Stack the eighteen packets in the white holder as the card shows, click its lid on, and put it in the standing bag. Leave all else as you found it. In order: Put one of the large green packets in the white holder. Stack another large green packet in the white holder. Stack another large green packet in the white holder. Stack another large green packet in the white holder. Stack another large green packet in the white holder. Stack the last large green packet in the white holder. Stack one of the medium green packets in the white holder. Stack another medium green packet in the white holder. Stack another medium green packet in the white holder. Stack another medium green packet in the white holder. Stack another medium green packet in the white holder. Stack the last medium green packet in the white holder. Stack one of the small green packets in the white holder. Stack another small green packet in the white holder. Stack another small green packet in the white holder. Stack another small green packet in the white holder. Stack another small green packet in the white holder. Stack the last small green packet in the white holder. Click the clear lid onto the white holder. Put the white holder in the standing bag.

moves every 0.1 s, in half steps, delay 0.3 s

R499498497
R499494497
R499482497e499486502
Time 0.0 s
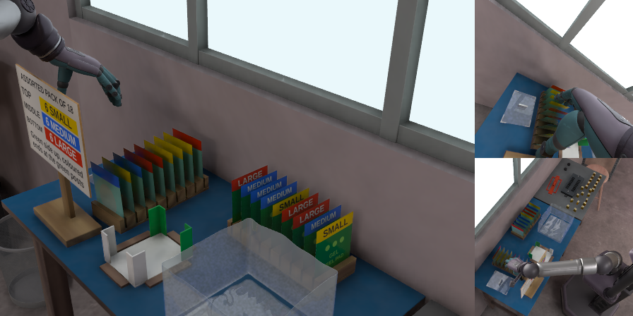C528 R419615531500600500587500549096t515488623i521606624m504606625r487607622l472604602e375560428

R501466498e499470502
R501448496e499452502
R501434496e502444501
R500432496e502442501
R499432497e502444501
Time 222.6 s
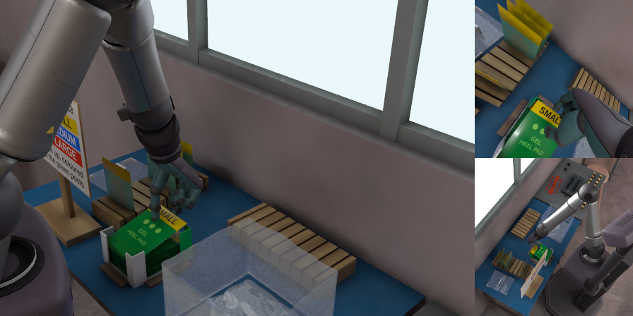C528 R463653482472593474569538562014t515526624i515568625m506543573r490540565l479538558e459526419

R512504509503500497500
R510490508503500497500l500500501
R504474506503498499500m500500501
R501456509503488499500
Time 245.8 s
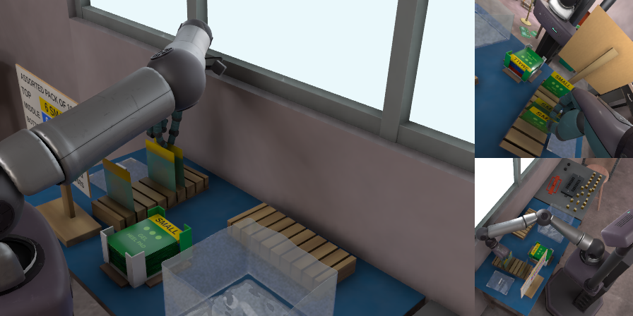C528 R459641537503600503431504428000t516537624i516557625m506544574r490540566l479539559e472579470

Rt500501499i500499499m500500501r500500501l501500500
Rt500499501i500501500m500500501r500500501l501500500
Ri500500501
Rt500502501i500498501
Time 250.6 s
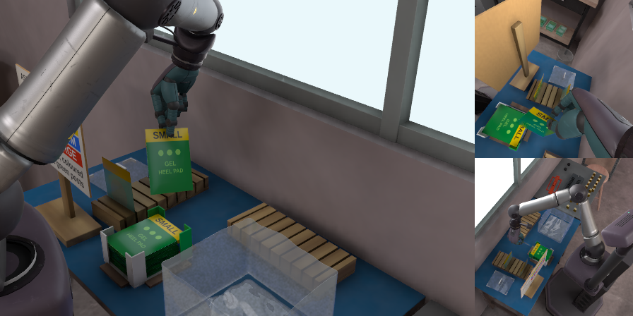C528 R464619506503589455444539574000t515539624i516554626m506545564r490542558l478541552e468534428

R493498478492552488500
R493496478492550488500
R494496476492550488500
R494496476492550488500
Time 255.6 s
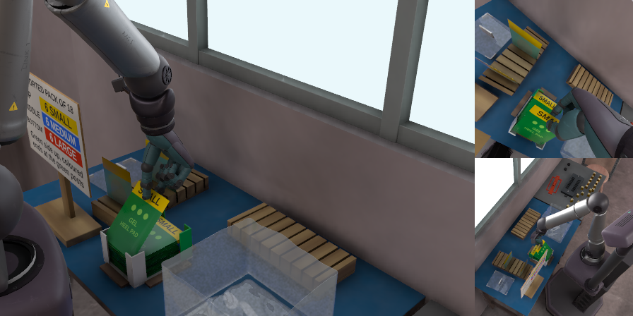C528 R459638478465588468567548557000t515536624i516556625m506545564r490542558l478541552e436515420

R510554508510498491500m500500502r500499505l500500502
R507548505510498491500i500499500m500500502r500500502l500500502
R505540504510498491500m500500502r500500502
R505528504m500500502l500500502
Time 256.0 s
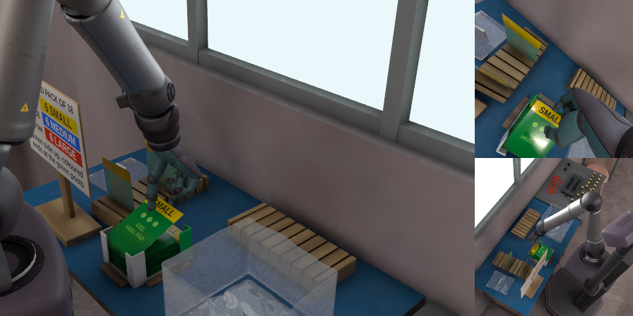C528 R463647481470591472568541561015t515526624i515568625m506543568r490541563l479539556e441518426

R509518505504500495500m500500502
R512510509503500497500m500500502
R514502509503500497500m500500502
R510488506503500497500m500500502
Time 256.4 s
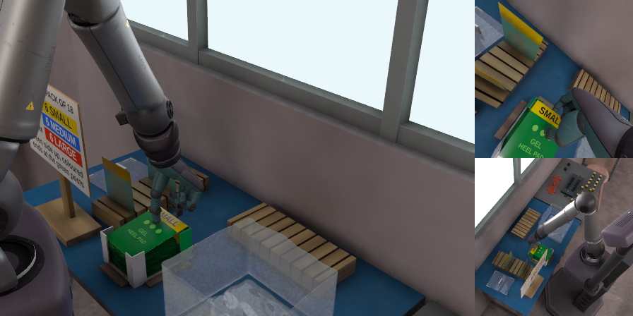C528 R464654482474594476569535563015t515525624i515568626m506543570r490540566l478539558e443520432

R505474504503498499500m500501502
R500458506503488499500
R496452511504476501500
R494458517505464504500
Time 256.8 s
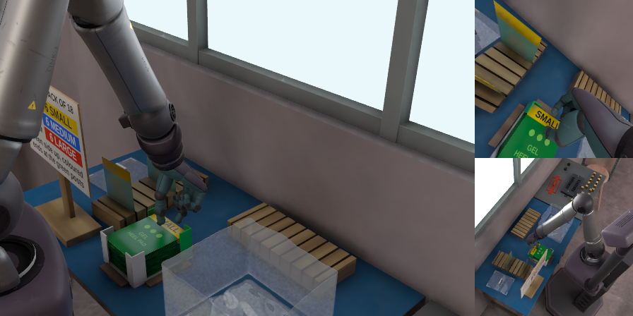C528 R466655484475594478569533564015t515525624i515568626m506543573r490540566l478539559e443521434

R492472521504456506500
R493484523506452507500
R493490525506450507500e566526461
R493490525507450505500e570530463
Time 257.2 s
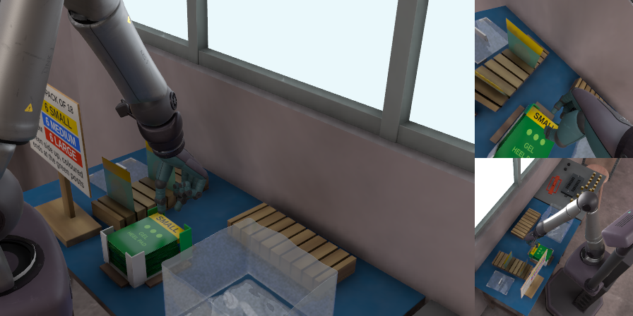C528 R466649486477595477562532571015t515525624i515568626m506544574r490540566l478539559e444519427

R493490525507450505500e571534465
R493490525508450507500e570538467
R491492524508450507500e571542472
R491492524506450507500e570546473
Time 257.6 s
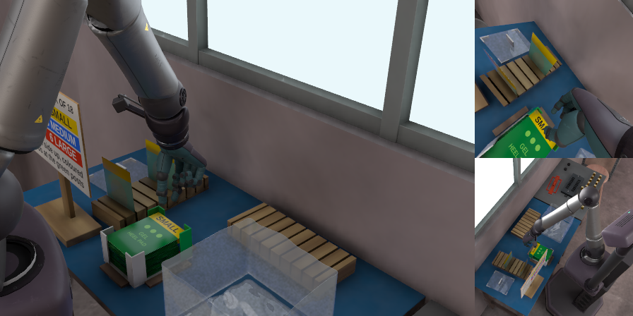C528 R465647490481595473540532586015t515525624i515568626m506544574r490540566l478539559e453522422

R491492524506448507500e568550479
R493490525506448507500e567554483
R493492525506450507500e563556486
R491492524507450505500
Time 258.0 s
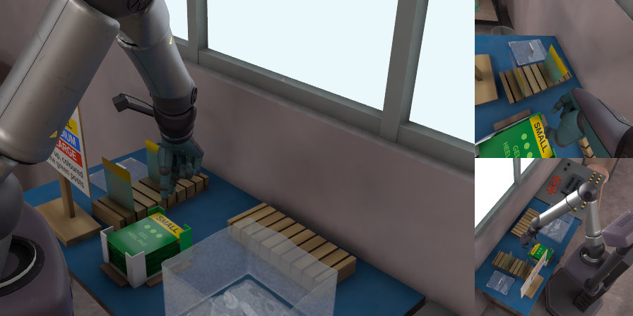C528 R464645494485595472514530594015t515525624i515568626m506544574r490540566l478539559e464528417

R491492524507450505500
R491492524507450505500
R493492525506450507500
R491492524506450507500
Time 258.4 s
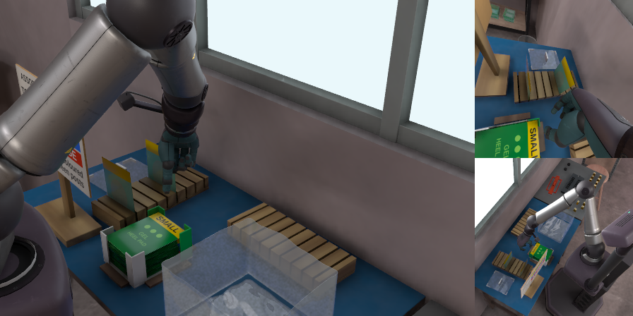C528 R463644498490595471486527595015t515525624i515568626m506544574r490540566l478539559e474537415

R491490524506450507500
R491490524506450507500
R491490524506448507500
R491490524506448507500
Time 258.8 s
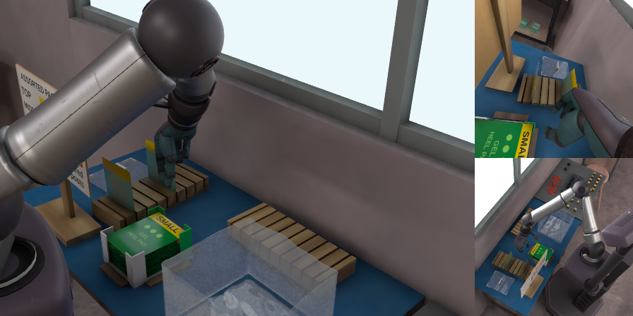C528 R462643502495596473460523589015t515525624i515568626m506544574r490540566l478539559e482546415

R493490523506450507500
R491490524506450507500
R493490523506450507500
R491488524506450507500e516550542
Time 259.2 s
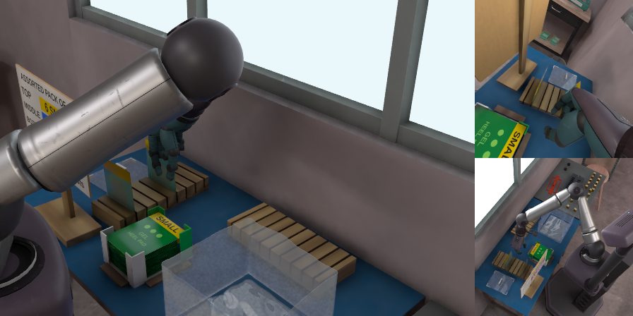C528 R461642507499597475436519574015t515525624i515568626m506544574r490540566l478539559e487554419

R493488523506450507500
R491488522506450507500
R491488522507450505500
R491488522507450505500
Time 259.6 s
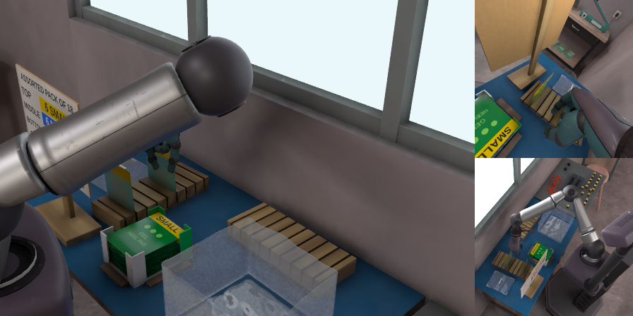C528 R460640511502598479417514555015t515525624i515568626m506544574r490540566l478539559e490562425

R493488523507448505500
R493488523506448507500
R493488523504450506500
R491486522504450506500
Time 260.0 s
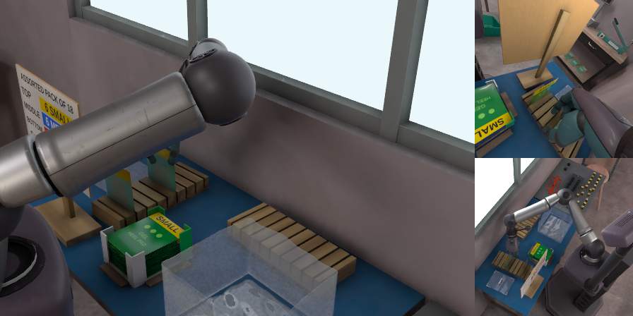C528 R459639515505598483405510530015t515525624i515568626m506544574r490540566l478539559e491568433

R491486522507450505500
R491486522507450505500
R493488523507450505500
R493488523506448507500e477526560
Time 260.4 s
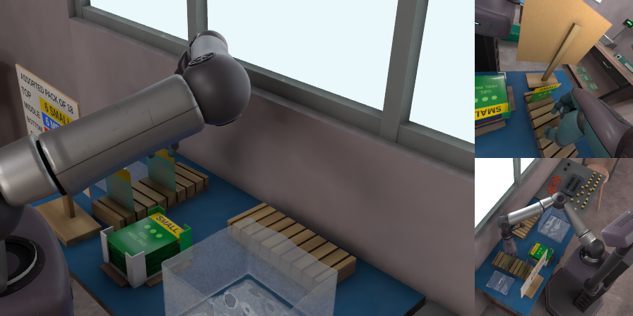C528 R458637519505599487400506503015t515525624i515568626m506544574r490540566l478539559e489572442

R493488523506448507500
R493488523504450506500
R493488523505450504500
R491486522505450504500
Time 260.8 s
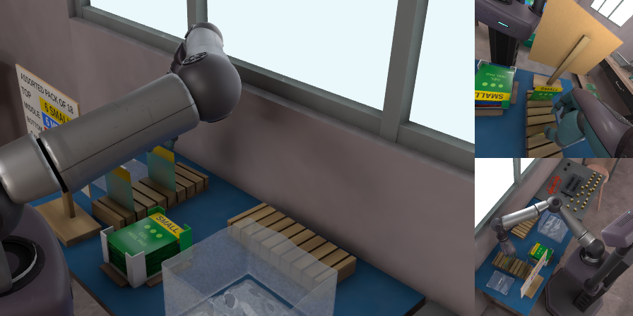C528 R457635523505600493403503476015t515525624i515568626m506544574r490540566l478539559e486575450

R494488521507450505500
R494490521506452507500e458492548
R495496519505456504500e457486546
R495506513503468503500e464482533
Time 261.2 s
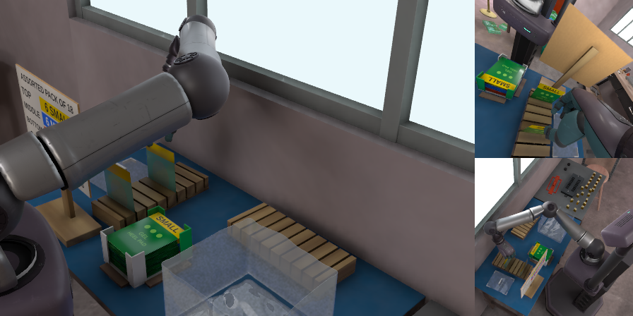C528 R456634528504600497413501450015t515525624i515568626m506544574r490540566l478539559e481577459

R495518507502480501500e477492521
R497518501e489500511
Re494500504
hold
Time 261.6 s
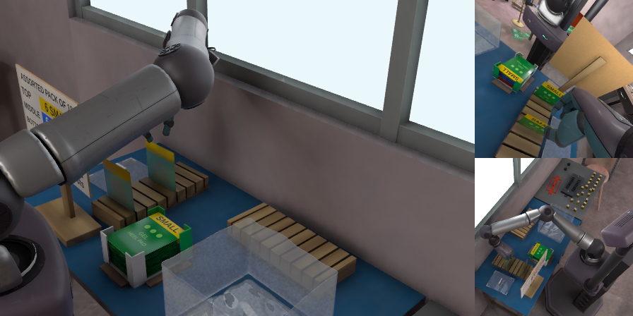C528 R455633531501600500428501430015t515525624i515568626m506544574r490540566l478539559e475576466

R499500497
hold
hold
R501504498t500511500i501490500
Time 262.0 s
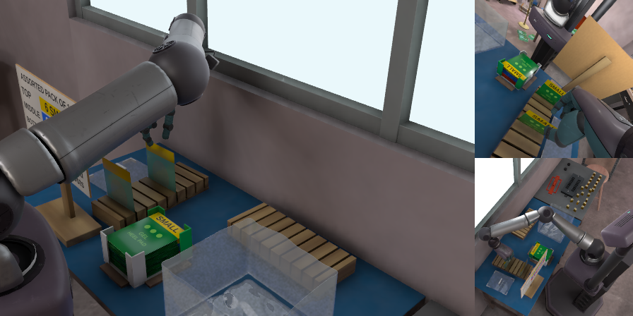C528 R455635532501600500431501428015t515525624i515568626m506544574r490540566l478539559e474575467

R501510498t500503500i500496499r500500499
R501520498t500502500i500496499r500499500
R499526497501500503500t500503500i500496500r500499500
R500526496t500503501i500498501r500500501
R500522496t500504500i500496500
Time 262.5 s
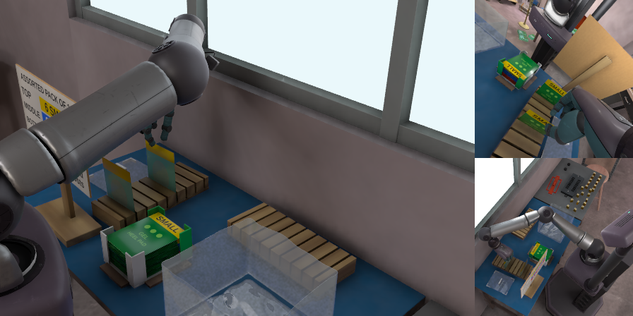C528 R455636532501600500431501428006t515531624i516562626m506544574r490540566l478539559e474575467

R499514497t500501500r500501500
Rt500506498i501493498m500500499r500500498l501501499
R499502497t500501500i500501500m500499500r500500499l501500500
Rt500504499i500498499m500500499
